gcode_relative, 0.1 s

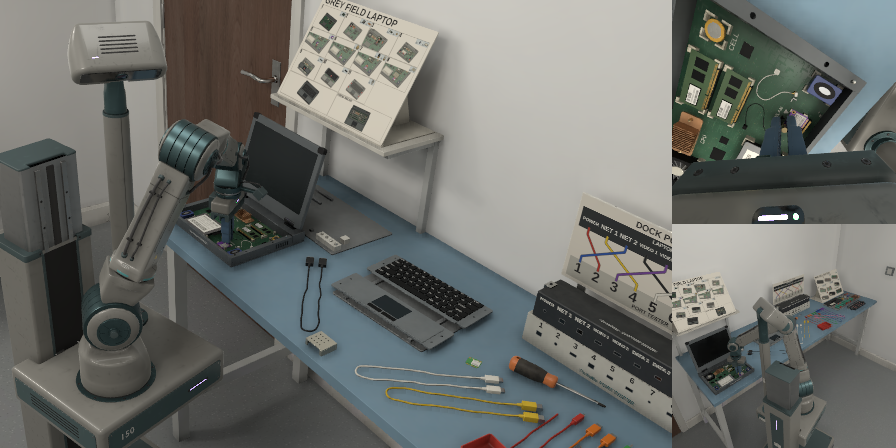R -26 432 31, 0 0 -100, 38 -93 0, 8. Base. Camera 1125 -801 1013, -49 73 -48, 80 59 8

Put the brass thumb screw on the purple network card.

G91 G1 X-0.3 Y-1.6 Z-0.1 A0.0 B0.0 C-11.5 S6.7
